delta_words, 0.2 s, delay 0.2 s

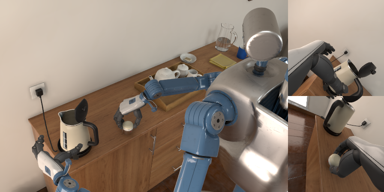R -5 1187 1173, -1 100 -1, -100 -1 -6, 53, tips 21 31 176, 30 105 178, 6 105 177, -18 98 173, -39 101 155. L -308 1039 898, 17 17 97, 99 1 -17, 136, tips 22 25 170, 29 -157 172, 5 -159 173, -18 -158 168, -40 -155 141. Camera 2039, 4 64 77, 100 -7 0

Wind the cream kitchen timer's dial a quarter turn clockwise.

R right 1 down 15 near 1 tipnear 1 cw 31 tipright 1 close 15t504537489i499477495m500488497r500500500l500501500 L away 1t500501500i500500500m500500500r500500500l500498499
